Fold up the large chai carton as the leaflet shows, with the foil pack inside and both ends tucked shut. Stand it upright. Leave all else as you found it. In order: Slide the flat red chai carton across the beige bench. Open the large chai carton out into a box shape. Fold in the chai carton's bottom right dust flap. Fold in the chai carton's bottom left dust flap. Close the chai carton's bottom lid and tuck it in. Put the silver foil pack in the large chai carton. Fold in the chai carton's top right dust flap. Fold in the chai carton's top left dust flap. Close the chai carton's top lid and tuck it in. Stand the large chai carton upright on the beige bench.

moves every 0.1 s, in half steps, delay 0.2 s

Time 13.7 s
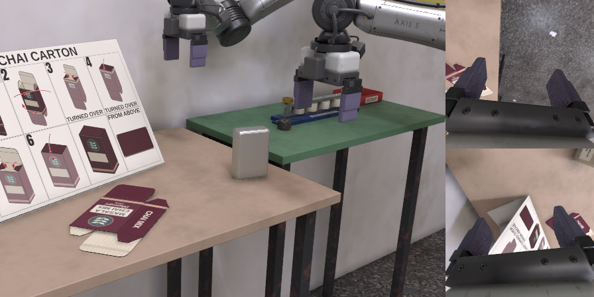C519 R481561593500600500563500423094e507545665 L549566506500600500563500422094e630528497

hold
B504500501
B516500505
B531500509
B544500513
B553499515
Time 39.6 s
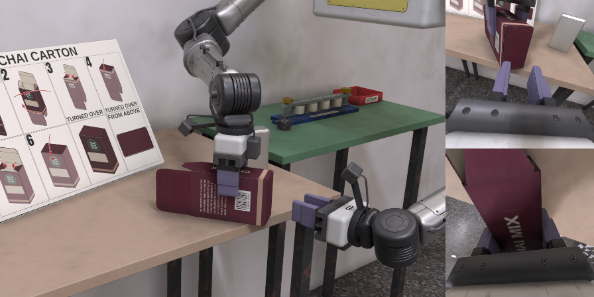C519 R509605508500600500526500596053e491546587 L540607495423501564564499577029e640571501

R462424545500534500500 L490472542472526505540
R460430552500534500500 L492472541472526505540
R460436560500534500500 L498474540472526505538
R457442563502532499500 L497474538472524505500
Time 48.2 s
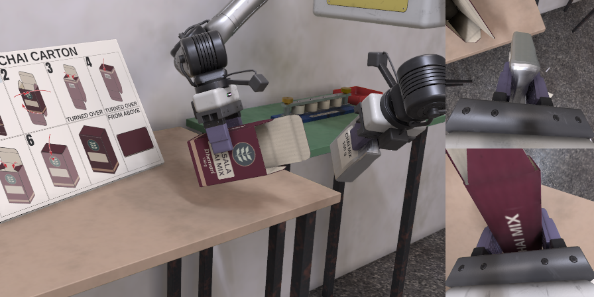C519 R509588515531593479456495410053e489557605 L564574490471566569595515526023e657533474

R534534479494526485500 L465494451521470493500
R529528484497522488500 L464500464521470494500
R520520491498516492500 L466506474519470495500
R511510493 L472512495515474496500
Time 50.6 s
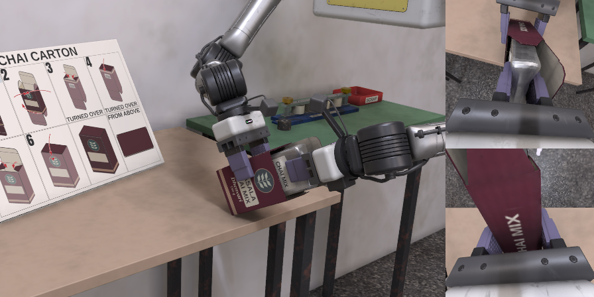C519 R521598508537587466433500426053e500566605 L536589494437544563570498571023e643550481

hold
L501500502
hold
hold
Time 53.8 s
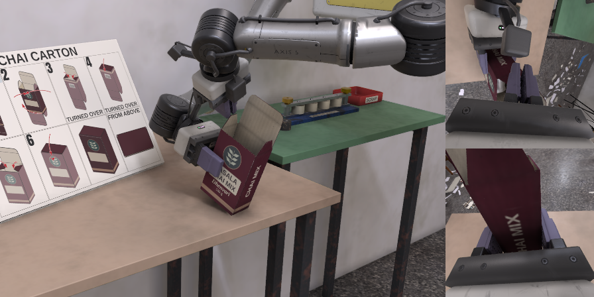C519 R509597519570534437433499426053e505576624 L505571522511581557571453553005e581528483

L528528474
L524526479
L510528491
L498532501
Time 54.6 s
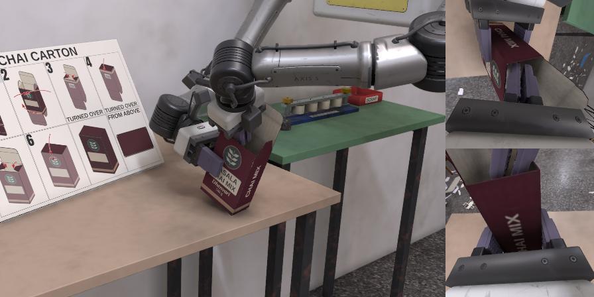C519 R509597519570534437433499426053e505576624 L512582516511581558571453553005e588533482

L553460449
L553480449
L555510450
L553534451
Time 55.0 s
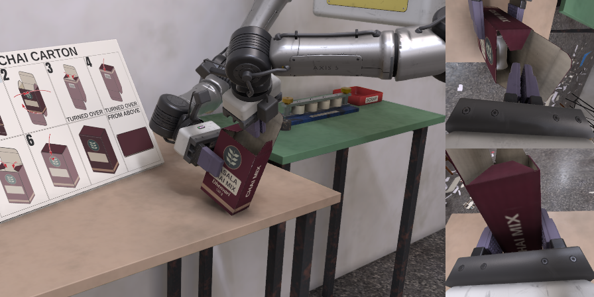C519 R509597519570534437433499426053e505576624 L520575509511581557571454553005e596529476

L530540473
L500530500
L480514518
L473502524
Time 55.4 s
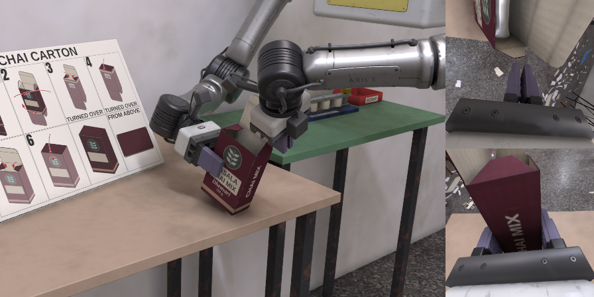C519 R509597519570534437433499426053e505576624 L530580500511581557571453553005e606530473

L470496527
L463494534
L463494534
L468500529
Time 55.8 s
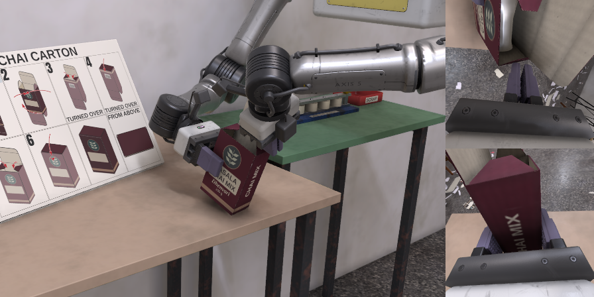C519 R509597519570534437433499426053e505576624 L525582504511581557571453553005e600532475

L480514518
L488526511
L496520507
L499504502500500500524
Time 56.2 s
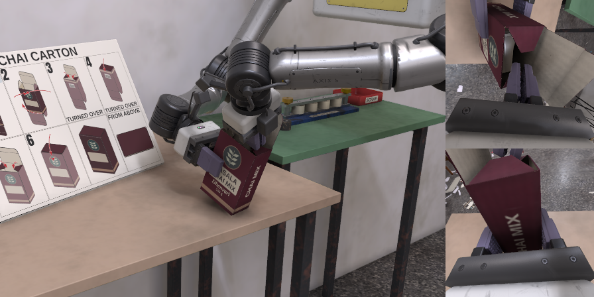C519 R509597519570534437433499426053e505576624 L518582510511581557571453553005e594533478

L502466493e501478487
L505428488498500501500
L511406487491496506500
L520406499485492514500
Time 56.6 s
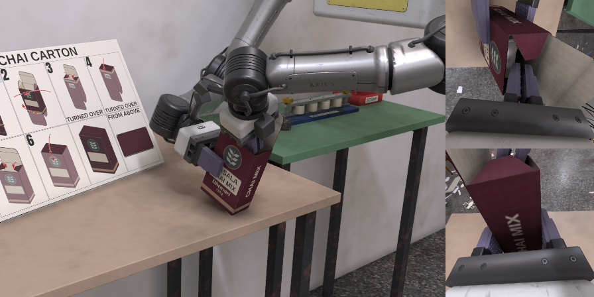C519 R509597519570534437433499426052e505576624 L518582511511581557571453553005e593532478

L544432528480490520500
L561466552480490518500
L546490542488494511500
hold
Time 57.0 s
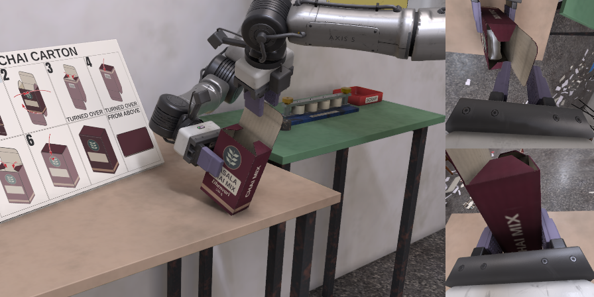C519 R509597519570534437433499426052e505576624 L523563512500587548572466561029e602523471

L498500501
hold
hold
hold
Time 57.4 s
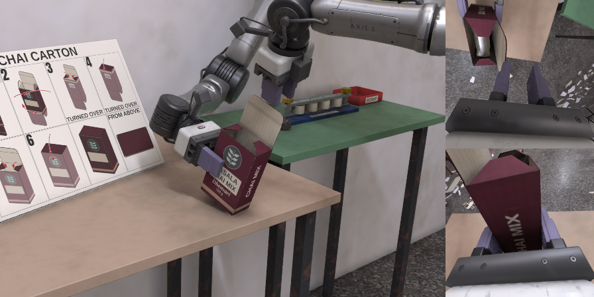C519 R509597519570534437433499426052e505576624 L528562517494590544572473564029e608523469

L499512502
L494522502502502499500
L478522487500502500500
L464524472498500501500
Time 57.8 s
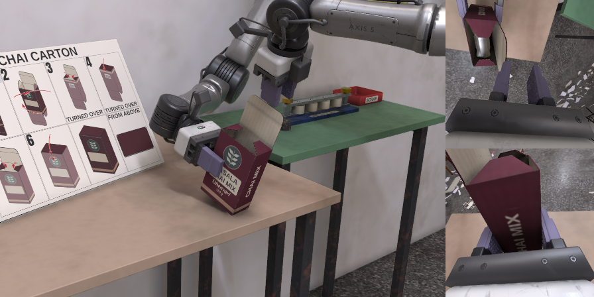C519 R509597519570534437433499426052e505576624 L528563517495590544572473564029e608523469

L456540474495498505500e474508511
L458550482492496508500
L466546488488494511500
L473538493487492512500
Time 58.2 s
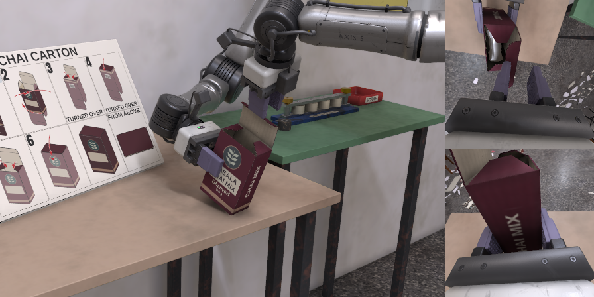C519 R509597519570534437433499426052e505576624 L521568513493590542572475565029e604525471

L485540504488494509500
L491542513
L488530503508504492500
L479514485520510482500
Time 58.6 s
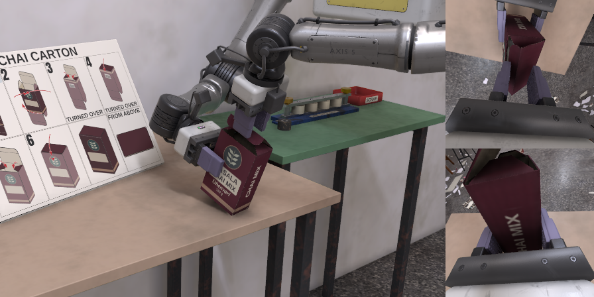C519 R509597519570534437433499426052e505576624 L516577511484593534570487570029e601528473

L473510476520510482500
R507498502500498500500 L476510477513506486500
L488512495501500498500
L496510501492496508500
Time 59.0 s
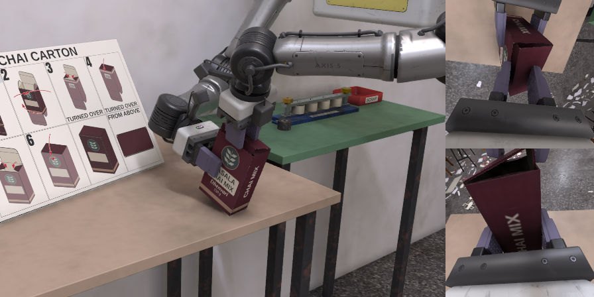C519 R508597518569534436432500426053e505576624 L512581509495590544572473564029e595530477

L512482497
L523452494498500501500e523472477
R500500500 L526428489508504492500e513462478
L526426487517508485500
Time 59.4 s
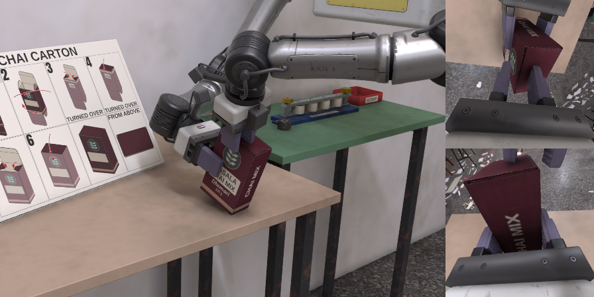C519 R509597519569534436432500426053e505576624 L511581508494590544572473564029e595530477

L515454494513506488500
L506484498
hold
hold
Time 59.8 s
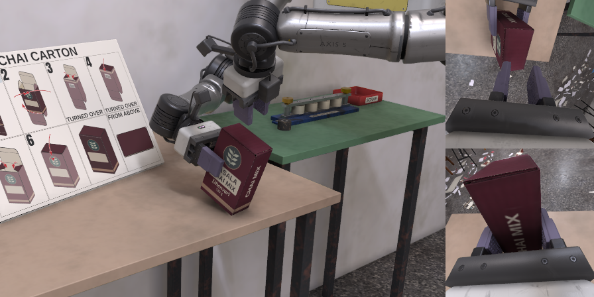C519 R509597519569534437433500426053e505576624 L516567506502586551572463559029e596524473

hold
hold
R495504503500500500496 L512488491500500500540
R490510509500500500509 L524476479500500500540
R487516512 L528468472500500500540
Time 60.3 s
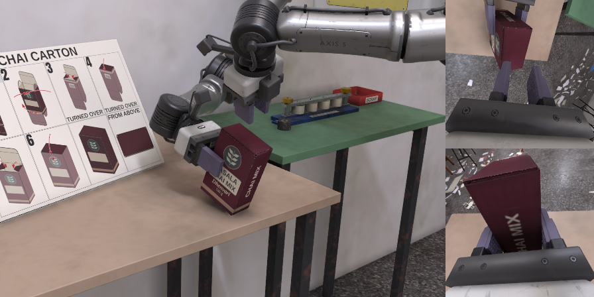C519 R509597519569534437433500426053e505576624 L517567506503586551572463559029e596524473

R486522516 L528470474500500500540
R484530519 L527470478500500500540
R486528516 L527472478500500500540
R488522511 L522476480500500500536
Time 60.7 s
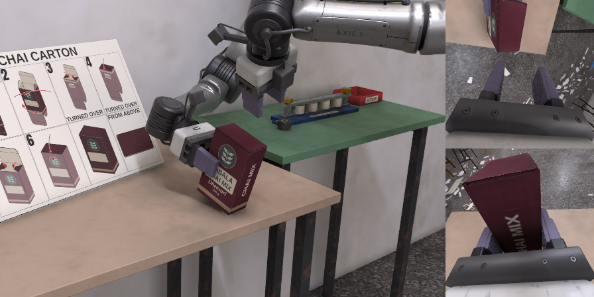C519 R506598521570532436433499426053e505576626 L522561501503586551572463559049e602521470

R492518508 L515482486
R494512508 L509492494
L504498499
hold
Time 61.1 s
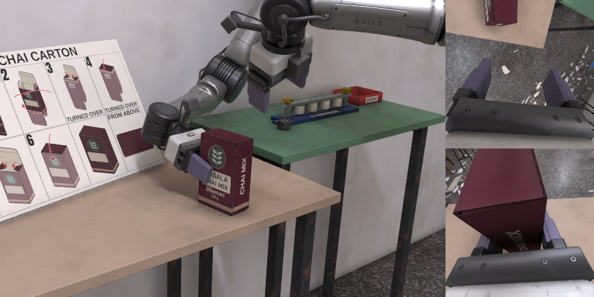C519 R503602523570533436433499426053e505576626 L527556497502586551572463559085e607518468

hold
R501500502500500500500
hold
hold
hold
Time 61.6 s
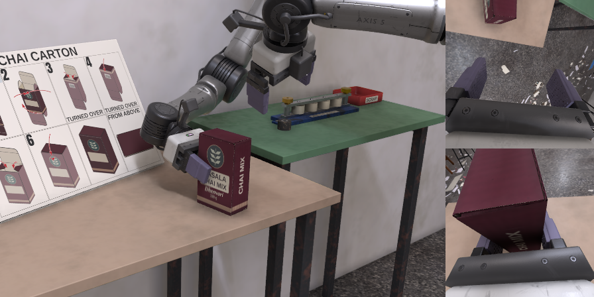C519 R503602523570533436433499426053e505576627 L527556497503586551572463559094e608518468

hold
hold
hold
hold
hold
R500500500500500500517
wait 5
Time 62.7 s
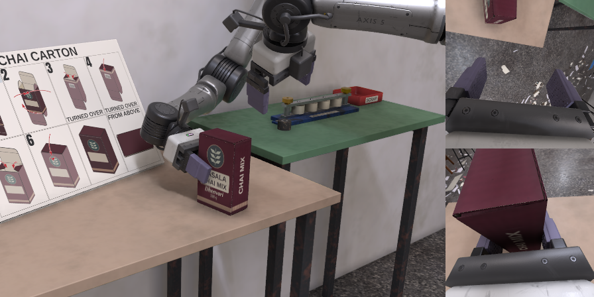C519 R503602524570533436433499426057e505576627 L527556497503586551572463559094e608518468

R487486512502500501524
R463464534
R447442549
R447428549
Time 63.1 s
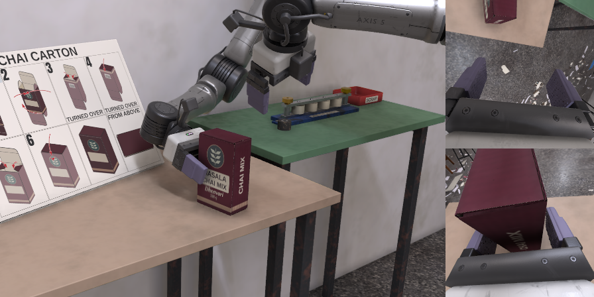C519 R502601524570534437433499426079e504576628 L527556497503586551572463559094e608518468

R462428537
R478438520
R490460509
R497482503
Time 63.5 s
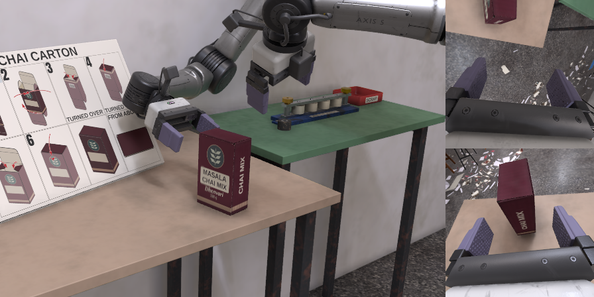C519 R491587534569535437433499426094e496572636 L527556497502586551572463559094e608518468

hold
hold
hold
hold
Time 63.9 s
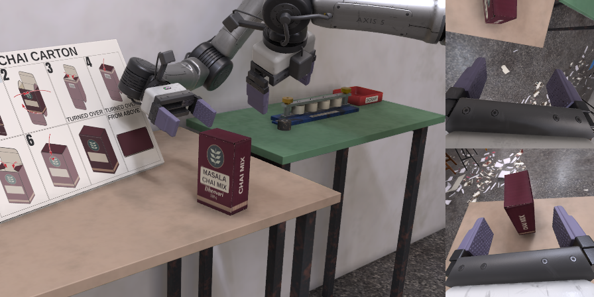C519 R490582535569534437433499426094e494571638 L527556497503586551572463559094e608518468

hold
hold
hold
hold
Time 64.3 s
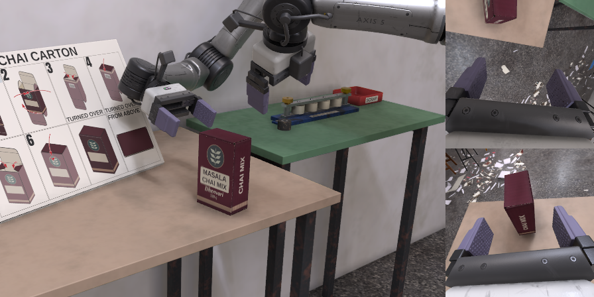C519 R490582535569534437433499426094e494571638 L527556497503586551572463559094e608518468

hold
hold
hold
hold
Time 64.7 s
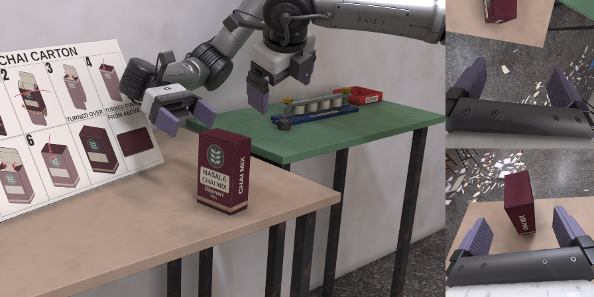C519 R490582535569534437433499426094e494571638 L527556497503586551572463559094e608518468

done
